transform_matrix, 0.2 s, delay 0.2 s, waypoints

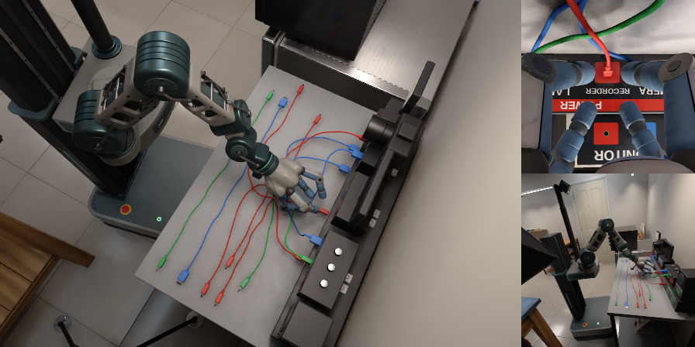R 648 -121 64, 78 -15 -60, 55 61 57, 43, tips 0 -31 158, 31 0 157, 0 31 158, -31 0 158. Base. Camera 588 -470 1035, -9 37 -93, 96 27 2
matrix: -0.286 0.550 0.784 0.648 0.776 0.613 -0.147 -0.121 -0.562 0.566 -0.603 0.064; gripper: 0.043; thumb: 0.000 -0.031 0.158; index: 0.031 0.000 0.157; middle: 0.000 0.031 0.158; ring: -0.031 0.000 0.158
base: 0.000 0.000 0.000

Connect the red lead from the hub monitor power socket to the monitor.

matrix: -0.058 0.761 0.646 0.572 0.850 0.377 -0.368 -0.169 -0.524 0.528 -0.668 0.121; gripper: 0.041; thumb: 0.000 -0.030 0.157; index: 0.030 0.000 0.158; middle: 0.000 0.032 0.157; ring: -0.031 0.000 0.157
